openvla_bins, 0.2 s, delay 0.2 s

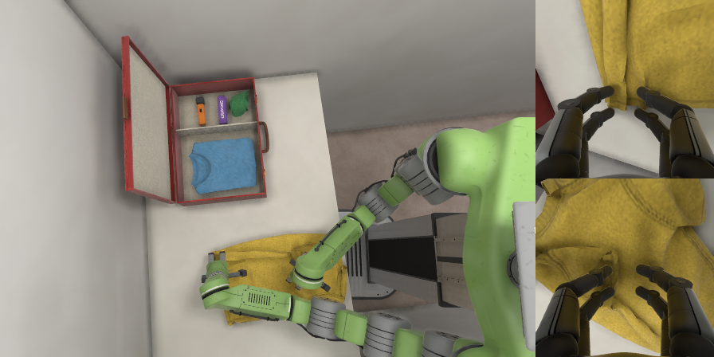R 113 313 1169, 1 25 97, -58 79 -20, 32, tips 18 -24 147, 18 24 147, -18 24 147, -18 -23 147. L -168 297 1181, -11 -6 99, 10 99 7, 30, tips 18 24 147, 18 -23 147, -18 -23 147, -18 23 147. Base. Camera 1257, -1 -19 -98

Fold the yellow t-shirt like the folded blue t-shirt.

121 111 121 128 125 120 65 128 128 128 128 128 128 128 128 128 128 128 128 144 142 113 123 130 130 60 128 128 128 128 128 128 128 128 128 128 128 128 128 128 128
